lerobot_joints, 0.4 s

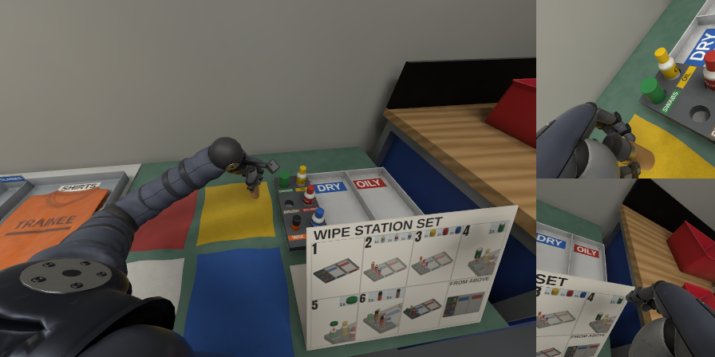R joints 110 78 -69 134 -90 95 -125, 390 -289 332, 0 0 -100, 100 0 0, 96, tips 15 -12 123, 21 106 124, 4 106 125, -13 107 122, -28 104 102. L joints 36 48 -31 125 37 -96 50, 503 252 117, -1 0 -100, -99 -12 1, 22, tips 15 -29 124, 25 -66 125, 6 -66 125, -10 -42 56, -22 -41 51. Torso joints 670. Base. Head 24 44. Camera 125 34 566, 66 29 -69, 41 -91 0
{"right_j1.pos": 110.2, "right_j2.pos": 78.3, "right_j3.pos": -69.3, "right_j4.pos": 133.5, "right_j5.pos": -89.5, "right_j6.pos": 95.5, "right_j7.pos": -125.4, "right_grip.pos": 100, "right_thumb_x.pos": 14.9, "right_thumb_y.pos": -12.0, "right_thumb_z.pos": 123.1, "right_index_x.pos": 21.1, "right_index_y.pos": 105.6, "right_index_z.pos": 124.2, "right_middle_x.pos": 3.9, "right_middle_y.pos": 106.3, "right_middle_z.pos": 125.3, "right_ring_x.pos": -12.5, "right_ring_y.pos": 106.7, "right_ring_z.pos": 121.6, "right_little_x.pos": -28.2, "right_little_y.pos": 104.4, "right_little_z.pos": 102.2, "left_j1.pos": 35.5, "left_j2.pos": 48.4, "left_j3.pos": -30.6, "left_j4.pos": 124.8, "left_j5.pos": 36.6, "left_j6.pos": -96.0, "left_j7.pos": 50.0, "left_grip.pos": 23, "left_thumb_x.pos": 15.2, "left_thumb_y.pos": -28.9, "left_thumb_z.pos": 124.0, "left_index_x.pos": 24.6, "left_index_y.pos": -66.3, "left_index_z.pos": 124.9, "left_middle_x.pos": 6.1, "left_middle_y.pos": -66.3, "left_middle_z.pos": 124.9, "left_ring_x.pos": -9.9, "left_ring_y.pos": -42.3, "left_ring_z.pos": 56.0, "left_little_x.pos": -21.6, "left_little_y.pos": -41.1, "left_little_z.pos": 50.8, "t1.pos": 670.1, "forward.pos": 0.0, "left.pos": 0.0, "turn_left.pos": 0.0, "pan.pos": 24.0, "tilt.pos": 43.9}

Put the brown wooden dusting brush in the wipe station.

{"right_j1.pos": 110.2, "right_j2.pos": 78.4, "right_j3.pos": -69.2, "right_j4.pos": 133.5, "right_j5.pos": -89.5, "right_j6.pos": 95.4, "right_j7.pos": -125.4, "right_grip.pos": 100, "right_thumb_x.pos": 14.9, "right_thumb_y.pos": -12.0, "right_thumb_z.pos": 123.1, "right_index_x.pos": 21.1, "right_index_y.pos": 105.6, "right_index_z.pos": 124.3, "right_middle_x.pos": 3.9, "right_middle_y.pos": 106.3, "right_middle_z.pos": 125.3, "right_ring_x.pos": -12.6, "right_ring_y.pos": 106.7, "right_ring_z.pos": 121.6, "right_little_x.pos": -28.2, "right_little_y.pos": 104.3, "right_little_z.pos": 102.2, "left_j1.pos": 43.5, "left_j2.pos": 35.0, "left_j3.pos": -39.4, "left_j4.pos": 119.1, "left_j5.pos": 28.9, "left_j6.pos": -102.2, "left_j7.pos": 52.8, "left_grip.pos": 8, "left_thumb_x.pos": 16.3, "left_thumb_y.pos": -45.7, "left_thumb_z.pos": 118.8, "left_index_x.pos": 22.9, "left_index_y.pos": -56.5, "left_index_z.pos": 122.3, "left_middle_x.pos": 5.9, "left_middle_y.pos": -58.9, "left_middle_z.pos": 122.1, "left_ring_x.pos": -10.2, "left_ring_y.pos": -41.7, "left_ring_z.pos": 56.4, "left_little_x.pos": -21.2, "left_little_y.pos": -41.1, "left_little_z.pos": 50.7, "t1.pos": 670.1, "forward.pos": 0.0, "left.pos": 0.1, "turn_left.pos": 0.0, "pan.pos": 23.9, "tilt.pos": 43.9}
